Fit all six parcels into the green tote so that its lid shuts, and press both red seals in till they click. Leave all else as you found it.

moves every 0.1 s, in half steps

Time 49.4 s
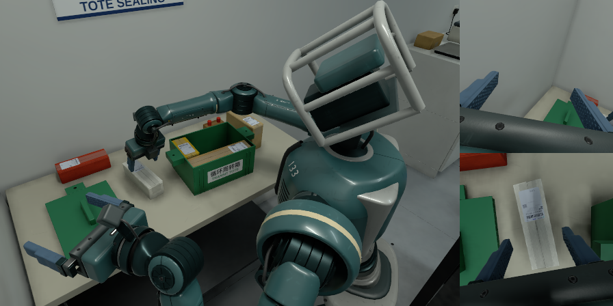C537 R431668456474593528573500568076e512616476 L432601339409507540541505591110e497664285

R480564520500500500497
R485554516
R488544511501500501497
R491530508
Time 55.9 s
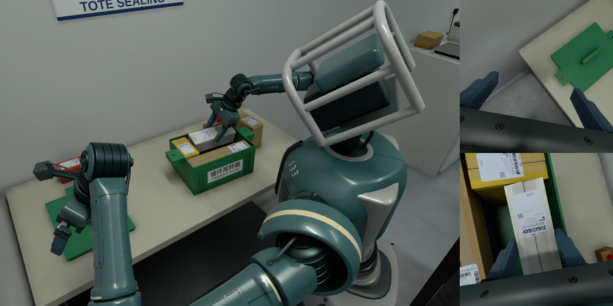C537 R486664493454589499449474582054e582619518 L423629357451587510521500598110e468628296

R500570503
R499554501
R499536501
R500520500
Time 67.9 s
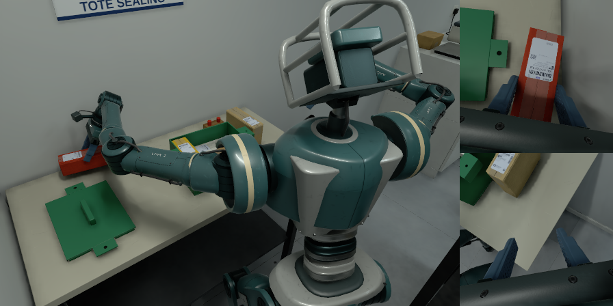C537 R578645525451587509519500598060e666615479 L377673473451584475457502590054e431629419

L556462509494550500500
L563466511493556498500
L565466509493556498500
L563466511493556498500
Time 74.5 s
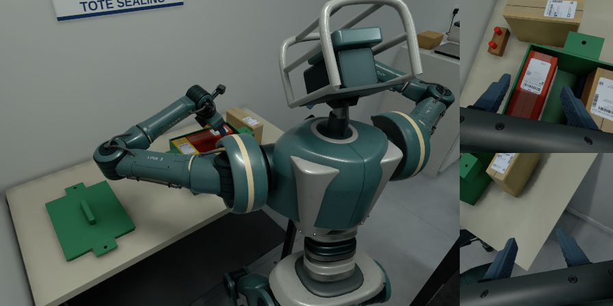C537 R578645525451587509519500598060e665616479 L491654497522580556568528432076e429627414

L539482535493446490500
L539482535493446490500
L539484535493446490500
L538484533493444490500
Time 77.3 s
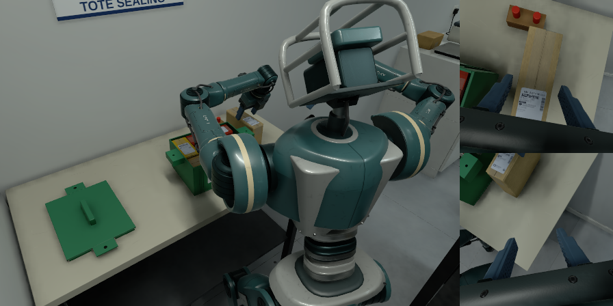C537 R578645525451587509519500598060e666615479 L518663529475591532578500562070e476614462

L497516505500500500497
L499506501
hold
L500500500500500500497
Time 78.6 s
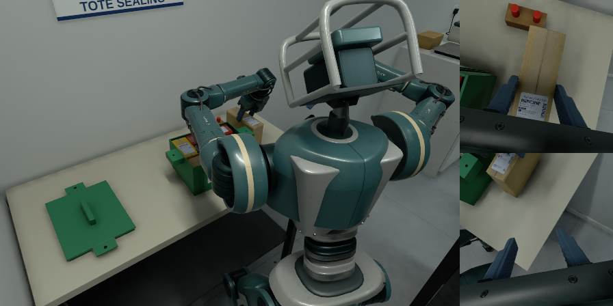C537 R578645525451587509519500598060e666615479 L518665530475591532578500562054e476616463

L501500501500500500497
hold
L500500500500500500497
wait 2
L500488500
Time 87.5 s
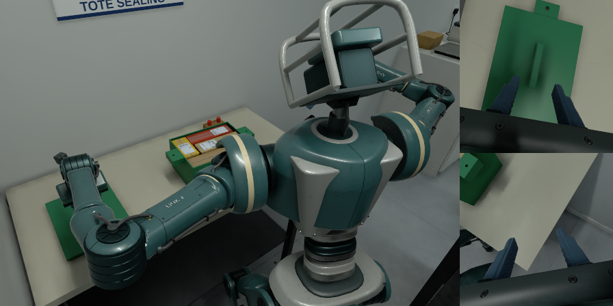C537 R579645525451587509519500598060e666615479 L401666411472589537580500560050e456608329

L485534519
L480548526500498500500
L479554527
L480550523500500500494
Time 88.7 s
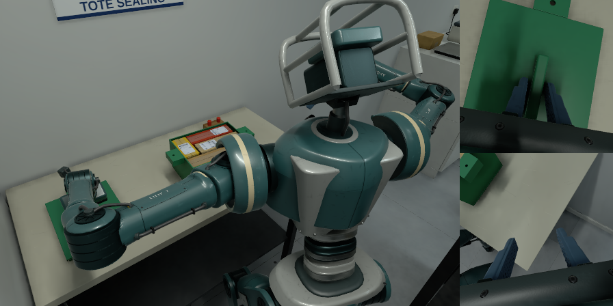C537 R578645525451587509519500598060e666615479 L393685420472588538580499560027e445612339

hold
L500500500500500500494
hold
L500500500500500500494
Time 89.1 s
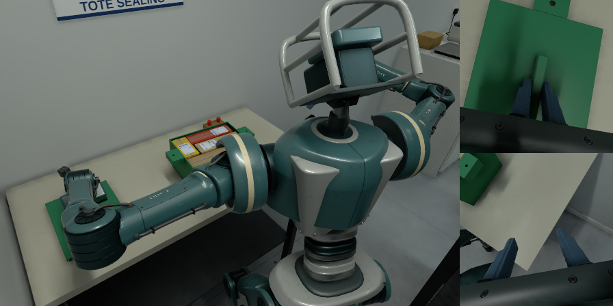C537 R579645525451587509519500598060e666615479 L393684420472588538580499560016e445612339

hold
hold
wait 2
L503488500500502500500
L505472503500506500500
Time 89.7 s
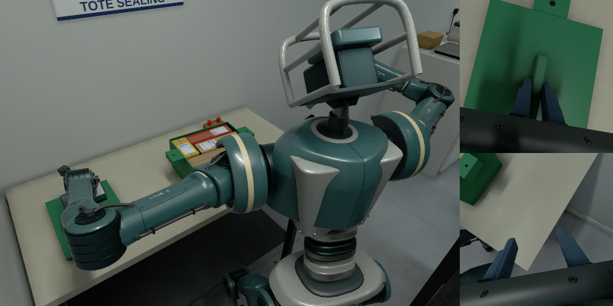C537 R578645525451587509519500598060e666615479 L394683420473589538580499560015e445611338

L518448511500514500500
L533426516500526500500
L547414522500538500500
L558412529501546499500e509508489
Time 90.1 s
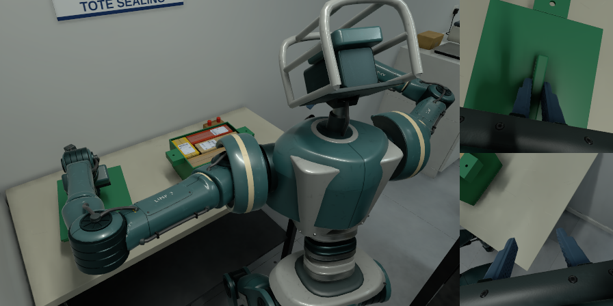C537 R578645525451587509519500598060e666615479 L402667424482589542592500540015e447610336

L566420532503548500500e503516495
L572426535503548500500
L577436536500550500500
L581450537500550500500
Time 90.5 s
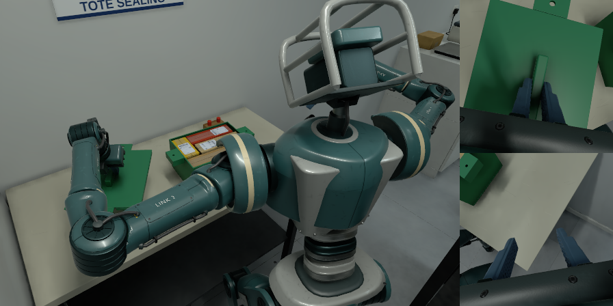C537 R578645525451587509519500598060e666615479 L419652431499589546600500503015e447612336

L591464542501550499500
L595476544501548499500
L601484544500550500500e467516538
L601490544500550500500
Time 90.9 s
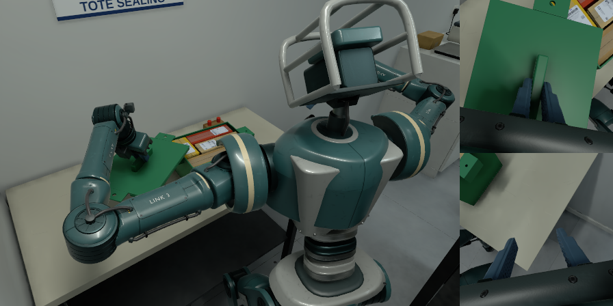C537 R578645525451587509519500598060e666615479 L440647441516589543594500466015e441614343

L601492544501548499500
L604492544501548499500
L602490543501550499500
L598492541500548500500
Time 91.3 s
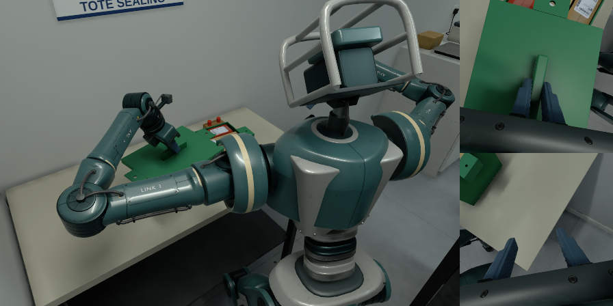C537 R578645525451587509519500598060e666615479 L463646450532588535574500433015e432616358

L590492538500544500500
L576494531500536500500
L554494521501526499500
L532496512501516499500
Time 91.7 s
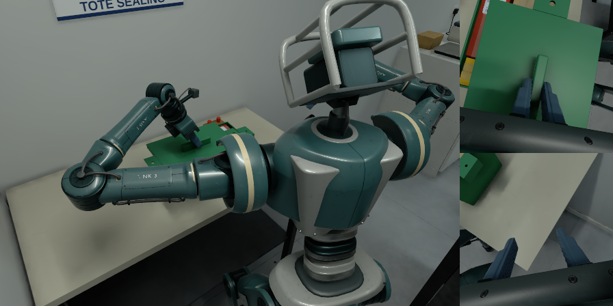C537 R578645525451587509519500598060e666615479 L477645456539588526556500417015e426618376

L512498505
hold
L500498500
L500498500
hold
L502502509
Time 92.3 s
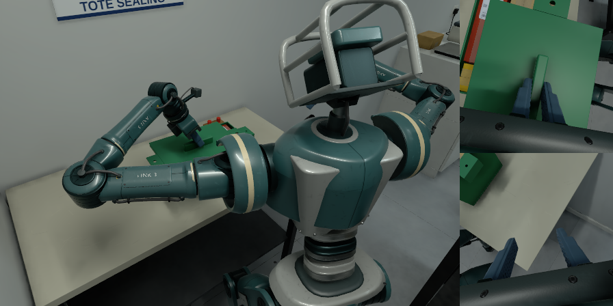C537 R578645525451587509519500598060e666615479 L478645457540588526555500416015e426618378

L507504520
L516506536
L521508551503500500500
L525512561
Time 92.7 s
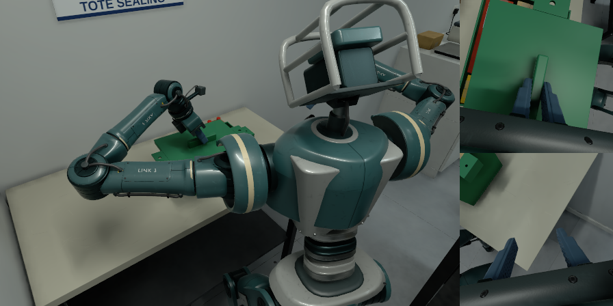C537 R578645525451587509519500598060e666615479 L482646464540588526555500416015e425620388

L528514564503500500500
L526514560503500500500e505504565
L520514549503500500500
L512518532
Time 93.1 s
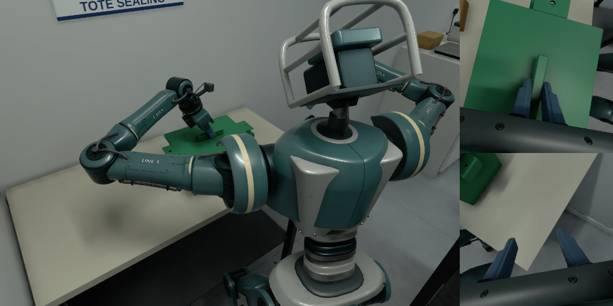C537 R579645525451587509519500598060e666615479 L487650477540588527555501416015e426621402

L506520516
L503518506
L501514504
L503510503
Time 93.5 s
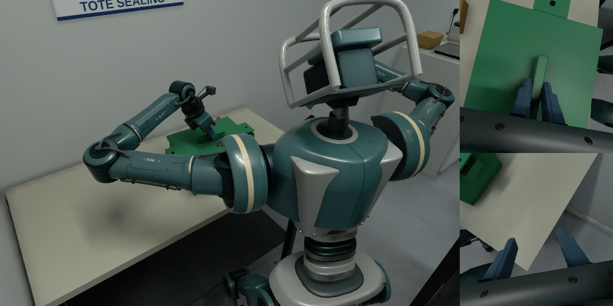C537 R578645525451587509519500598060e666615479 L488654480540587528555502416015e427623404

L504508504497500500500
L503506503496500501500
L500506503497500503500
L501508501497498503500
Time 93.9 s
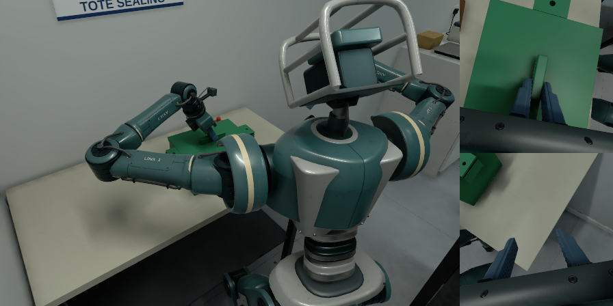C537 R578645525451587509519500598060e665615479 L488656481539588526554500416015e427623406

L500508500
hold
hold
L500504500500500503526
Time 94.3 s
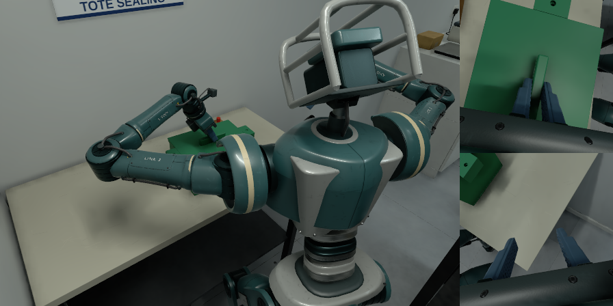C537 R578645525451587509519500598060e666615479 L488656481539589525555500416015e427624406

hold
hold
hold
hold
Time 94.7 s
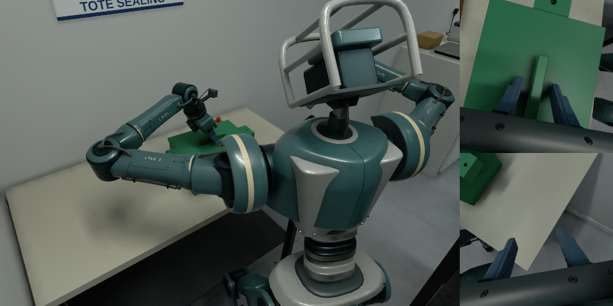C537 R578645525451587509519500598060e666615479 L488657481538589525555500416041e427624407

hold
L500498500
L496488496
L490478495
L484466503500496500500
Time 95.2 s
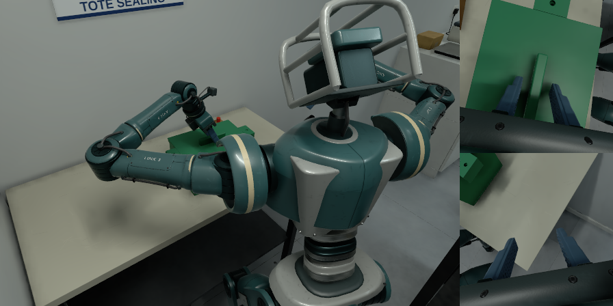C537 R578645525451587509519500598060e666615479 L487654480538589525555500416041e427623406

L483460520500492500494
L490470549501486499500
L497486578503482497500
L502500598503478497500
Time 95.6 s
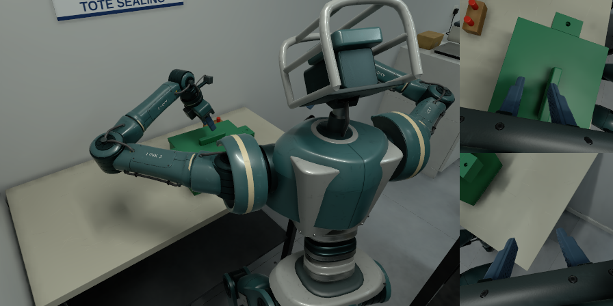C537 R578645525451587509519500598060e666615479 L485648490536588530563500422035e429622413

L505506608504474499500
L508510611504474499500e533498573
L508514611504474499500e537494571
L507524607504474499500e539502565
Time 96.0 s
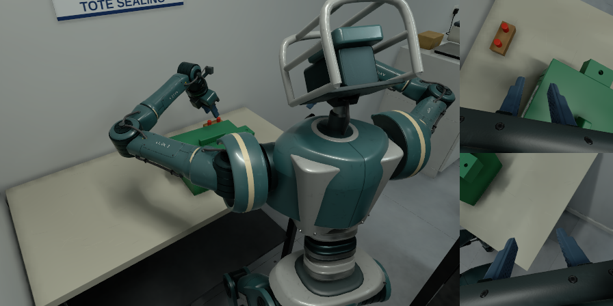C537 R578644525451587509519500598060e666615479 L486650514532587538576500435035e436621430

L504532604506472497500
L503542596506472497500
L503552591506474500500
L504554580506478500500
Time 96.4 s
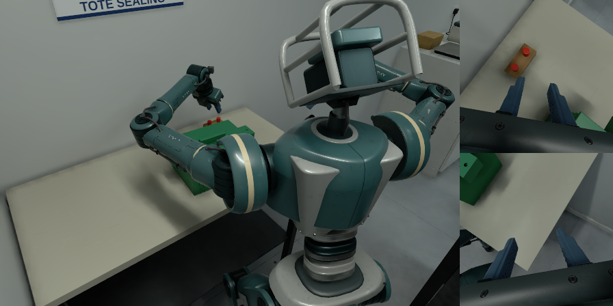C537 R578645525451587509519500598060e666615479 L487659535525586546588500452035e446624443

L502550565504480499500
L500536545504486499500
L500524527503492500500
L498512513
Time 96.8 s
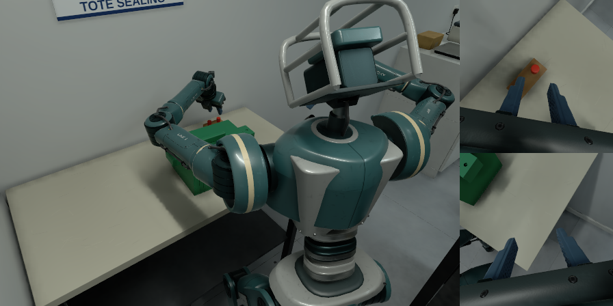C537 R578645525451587509519500598060e666615479 L487668546520585550592501462035e453627449

hold
hold
hold
L503510506
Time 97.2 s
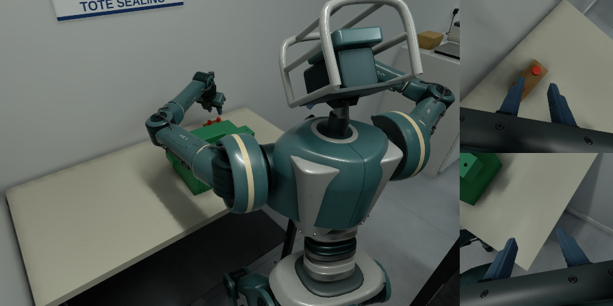C537 R578645525451587509519500598060e666615479 L487668547520584550593501462035e453628449

L505520514501498499500
L510534523
L511544528501500499491
L511544528
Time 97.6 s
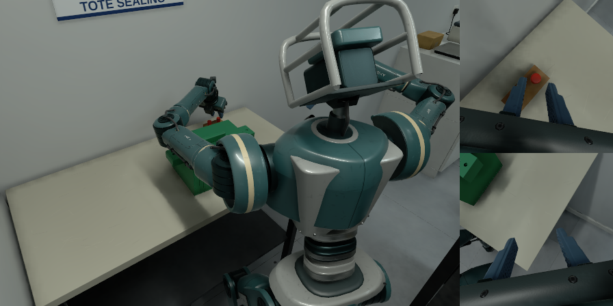C537 R578645525451587509519500598060e666615479 L489676552520584551593500463027e458631452

L510538526
L508528517
L504516510
L501506504
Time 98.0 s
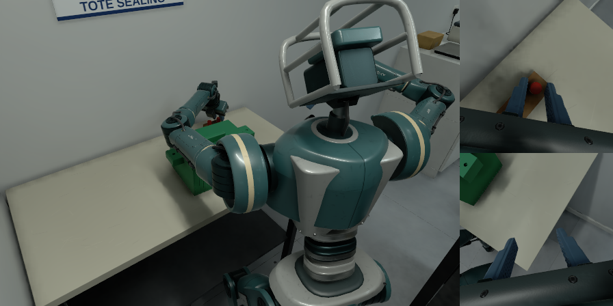C537 R578645525451587509519500598060e666615479 L491682555520584551593500463026e463633455

L501502501
hold
L500500500500500500473
hold
hold
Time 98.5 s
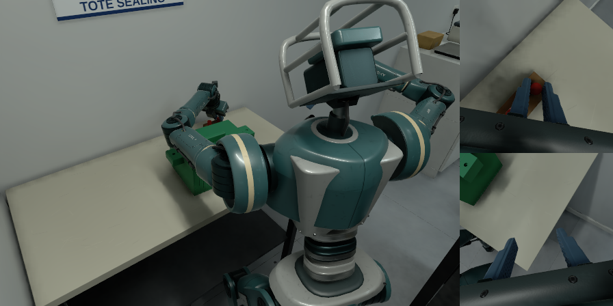C537 R578645525451587509519500598060e666615479 L491682555520584551593500463017e463634455

hold
hold
hold
L500488500
L500474500
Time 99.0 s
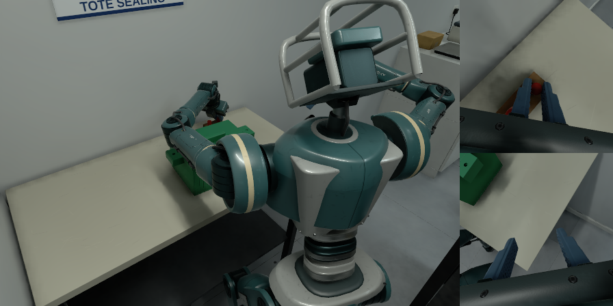C537 R578645525451587509519500598060e666615479 L491681555520584551593500463016e463633455

L500452500
L500434500
L499422499
L500420494
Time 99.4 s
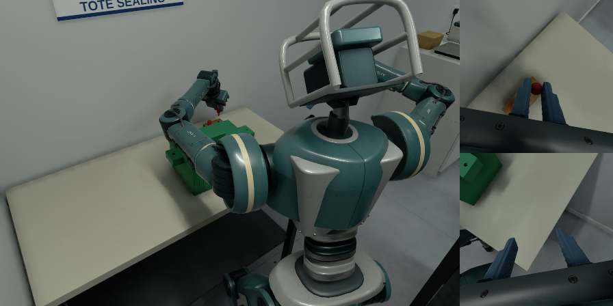C537 R578645525451587509519500598060e666615479 L491667555520584551593500462016e462627455

L507426483
L513434467500498500500
L520446444
L528458427
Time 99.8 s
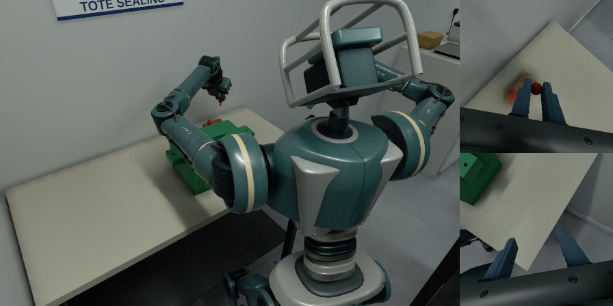C537 R578645525451587509519500598060e666615479 L494652548520584551593500463016e456620452

L533464414
L535468410
L535468410
L536472411
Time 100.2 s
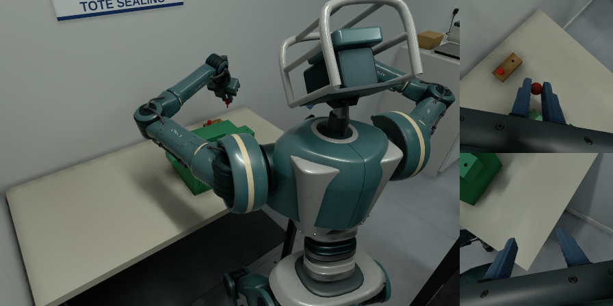C537 R578645525451587509519500598060e666615479 L501644528520583552593501463016e447618443

L536480411
L535490410
L535502410
L535512413e482498476
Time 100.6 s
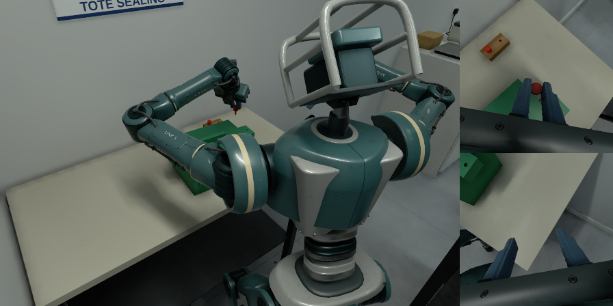C537 R578645525451587509519500598060e666615479 L509642509520583552593501463016e441616437

L531520424e486498481
L528524435
L518520454
L510514472
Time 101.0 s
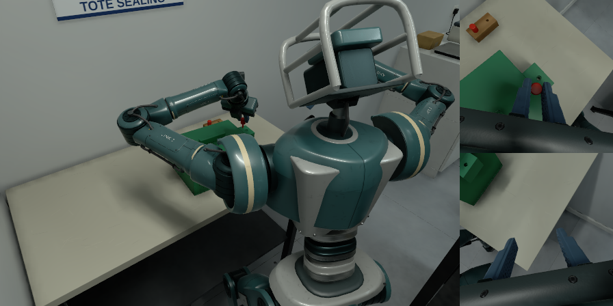C537 R578645525451587509519500598060e666615479 L515646494520584551593501463016e439617434

hold
L501502499
hold
hold
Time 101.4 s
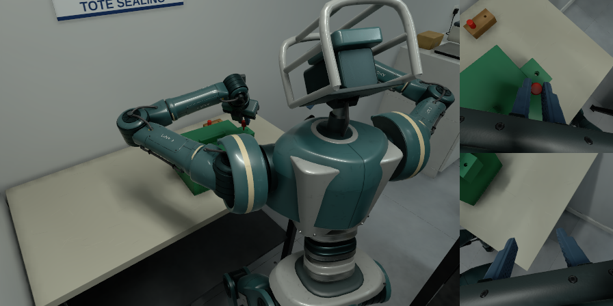C537 R578645525451587509519500598060e666615479 L515647493520584551593500463016e439617434

L503502506
L505504512
L510508520
L514512528499502499500
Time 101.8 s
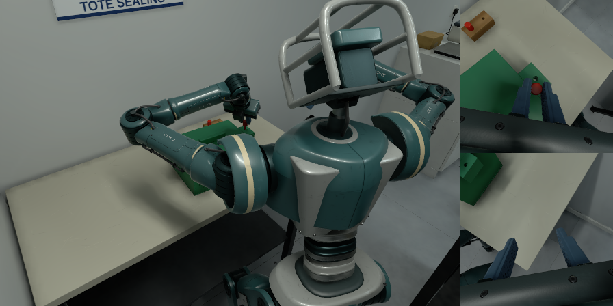C537 R578645525451587509519500598060e666615479 L517648496520584550593500463016e440617436

L514516528
L512518522
L505520512
L503522503
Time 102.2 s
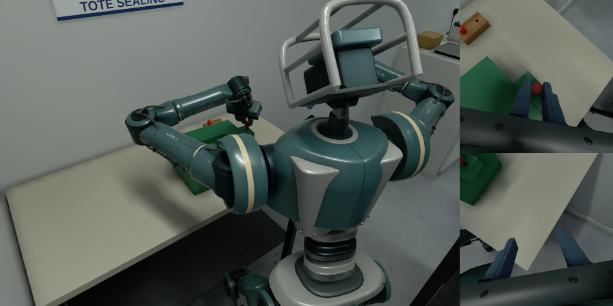C537 R578645525451587509519500598060e666615479 L519652500521584550593500462016e443620439

L500518500
L501514499
L501508499
hold
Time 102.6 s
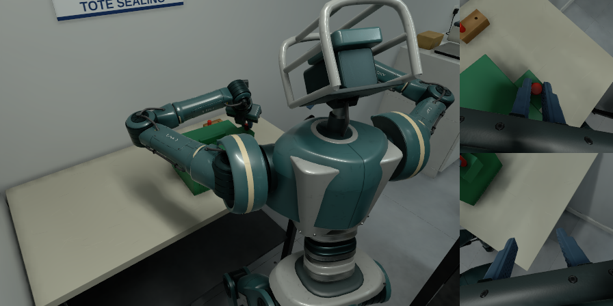C537 R578645525451587509519500598060e665615479 L519655500521584550593500462016e443621439

hold
L501512499
L501520499
L503522500
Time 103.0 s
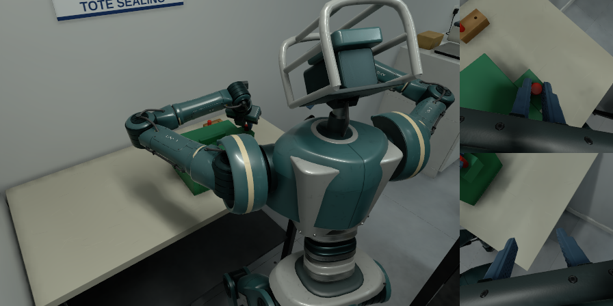C537 R578644525451587509519500598060e665615479 L518656500521583551593500462016e442622438

L501530499
L503534500
L504536499
L504538499
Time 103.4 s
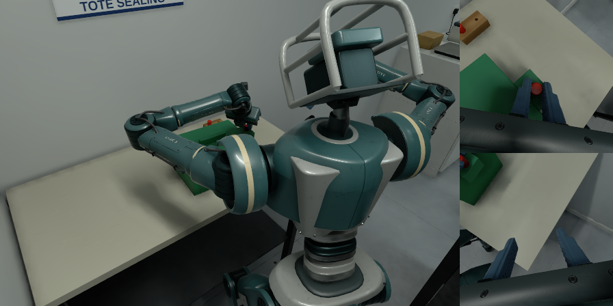C537 R578644525451587509519500598060e666615479 L518656500521582553593501463017e442623438

L504534499
L504524499
L504514499
L504508499
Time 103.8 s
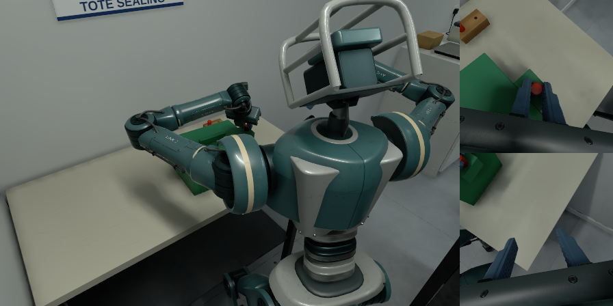C537 R578645525451587509519500598060e666616479 L518656500521583552593500463016e442623438

L504502499
L504500499
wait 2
L500500500500500500500
hold
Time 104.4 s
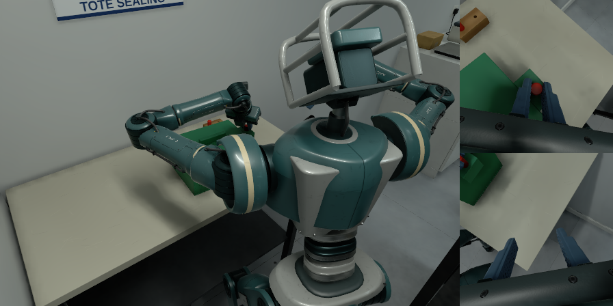C537 R578644525451587509519500598060e666615479 L518656500521584551593500463016e442623438

hold
hold
L500500500500500500518
hold
L500500500
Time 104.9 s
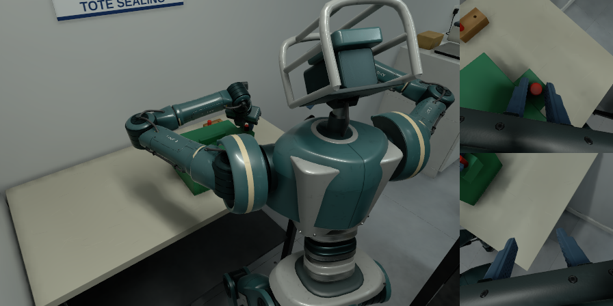C537 R578645525451587509519500598060e666615479 L518656500521584551593500462030e442623438

hold
L499496499
L496486496
L489474499
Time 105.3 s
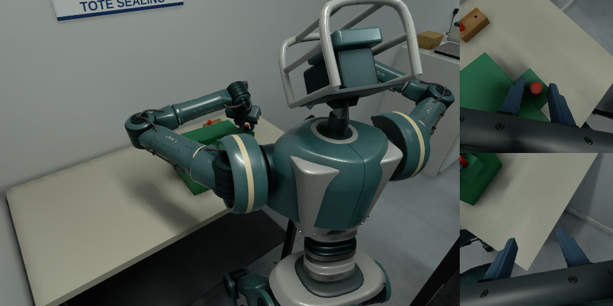C537 R578645525451587509519500598060e666615479 L518655500521584551593500463034e442622438

L474462510499500501500
L459458526
L448468547
L441488560
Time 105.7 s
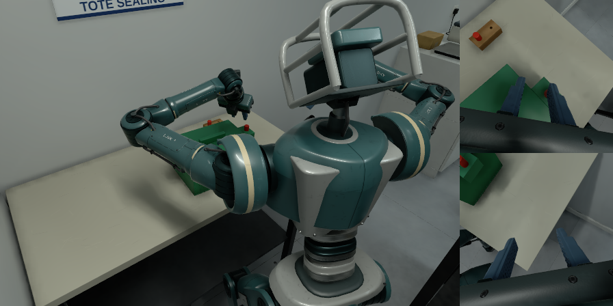C537 R578645525451587509519500598060e666615479 L510647505520584550593500462034e440619436

L438508566
L437524567
L437540567500500500500
L438552569
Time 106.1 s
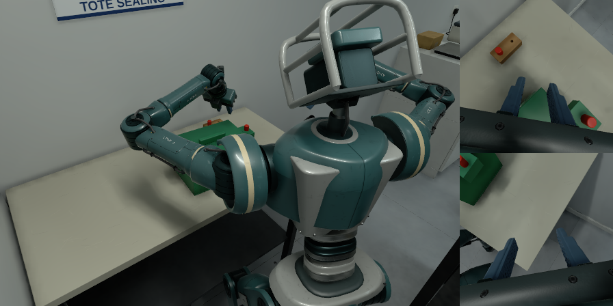C537 R578645525451587509519500598060e666615479 L496652520521584550593500462034e440622436

L438556569500500500500
L440554567
L447550558
L458540546
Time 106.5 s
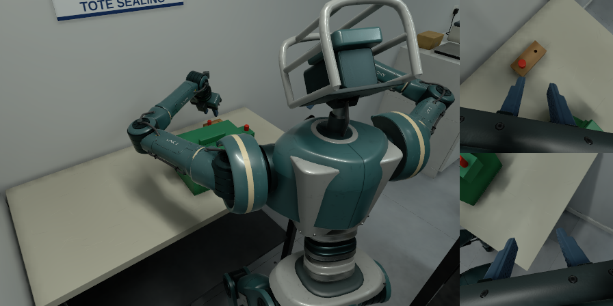C537 R578645525451587509519500598060e666615479 L483663534521584549593499462034e443627439

L471526531
L485514519
L494506508
hold
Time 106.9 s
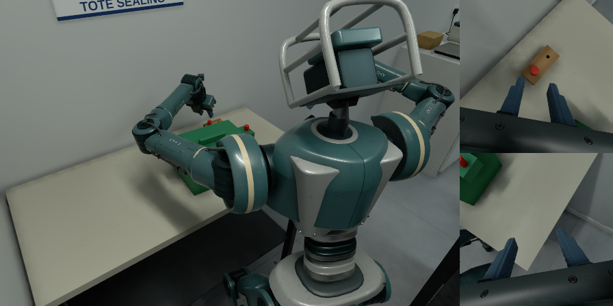C537 R578645525451587509519500598060e666615479 L478667539521584550593499462034e445629441

hold
L501510504
L504520513
L506534524
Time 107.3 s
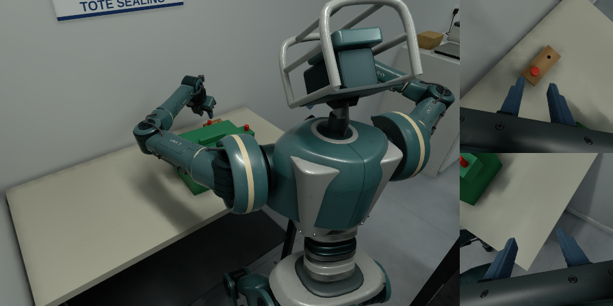C537 R578645525451587509519500598060e666615479 L479669540520584550593500463034e446630442

L508546530501500501493
L510548529
L510540526
L508528517
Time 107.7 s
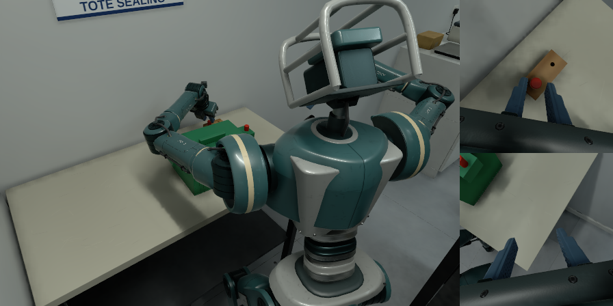C537 R578645525451587509519500598060e665615479 L481679547520584550593500463027e452634447

L505516509
L501506504
hold
hold
